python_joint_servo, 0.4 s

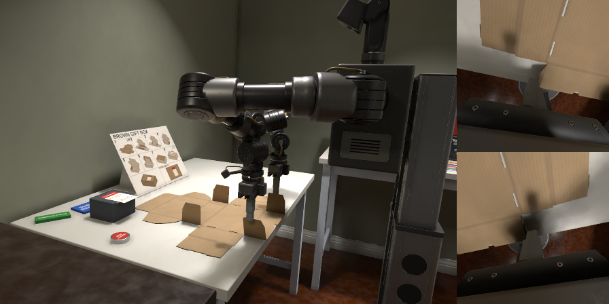R joints 90 16 -117 131 -70 -17 22, 347 -147 81, 0 -1 -100, -1 -100 1, 0. L joints 90 18 -116 130 -70 -16 19, 351 153 84, -1 1 -100, -1 -100 -1, 0. Torso joints 760. Base. Camera 54 1060 476, 38 -91 -19, -92 -39 4
right.servo_j([1.572, 0.286, -2.040, 2.282, -1.214, -0.298, 0.385])
right.gripper.move(0.000)
left.servo_j([1.573, 0.315, -2.021, 2.276, -1.224, -0.275, 0.326])
left.gripper.move(0.000)
torso.move(0.760)
base.move(0.000, 0.000, 0.000)

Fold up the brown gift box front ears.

right.servo_j([1.503, 0.262, -2.006, 2.218, -1.158, -0.352, 0.331])
left.servo_j([1.496, 0.284, -1.991, 2.211, -1.164, -0.338, 0.278])
